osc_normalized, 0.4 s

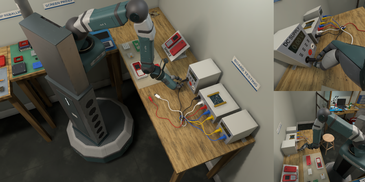R 312 -496 841, 80 -33 -51, -53 -79 -31, 5, tips 16 32 124, 15 61 125, 6 44 75. Base. Camera -466 -771 1908, 44 35 -83, 59 -81 -2

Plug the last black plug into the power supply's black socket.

[0.000, -0.003, 0.003, 0.000, 0.000, 0.000, 1.00, -0.002, 0.038, 0.000, 0.003, -0.035, 0.001, 0.000, 0.000, 0.000, 0.000, 0.000, 0.000]
